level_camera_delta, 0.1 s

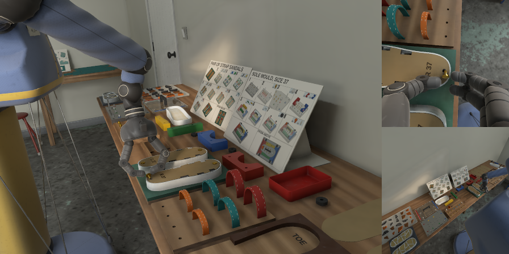R -173 443 906, 13 93 -35, -93 0 -36, 17, tips 0 -20 159, 15 20 160, -15 19 160. Base. Camera 474, -3 32 95, 100 9 0

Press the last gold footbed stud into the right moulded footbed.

R500500500500500500493t500502500i500495500m500495500
